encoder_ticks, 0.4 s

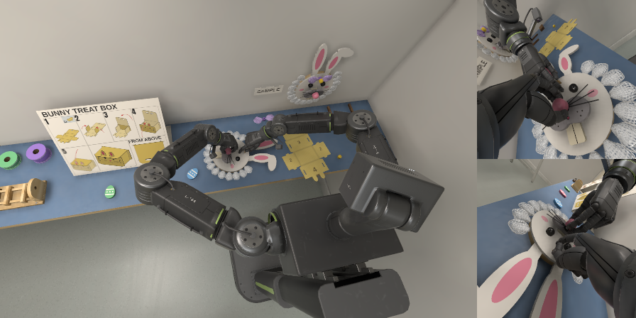R joints 81 16 -109 83 103 -32 -30, 479 79 23, 0 3 -100, 6 100 3, 0, tips 28 66 79, 24 92 102, 5 34 54, -9 31 49, -19 31 46. L joints 91 56 -114 101 116 -41 -54, 473 187 59, -1 4 -100, -14 99 4, 19, tips 16 -24 104, 21 -56 105, 6 -56 105, -8 -34 48, -18 -34 44. Torso joints 766. Base. Camera 20 296 1019, 39 -14 -91, -20 -98 7
2970,2229,807,2997,3225,1689,1704,0,28,66,79,24,92,102,5,34,54,-9,31,49,-19,31,46,3081,2681,747,3195,3370,1577,1428,19,16,-24,104,21,-56,105,6,-56,105,-8,-34,48,-18,-34,44,766,0,0,2048

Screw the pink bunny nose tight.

2978,2220,796,2994,3216,1680,1719,0,28,66,79,22,79,106,5,34,54,-9,31,49,-18,31,45,3028,2581,830,3023,3510,1282,991,19,15,-23,104,21,-57,105,6,-56,105,-8,-34,48,-18,-34,44,762,0,0,2048
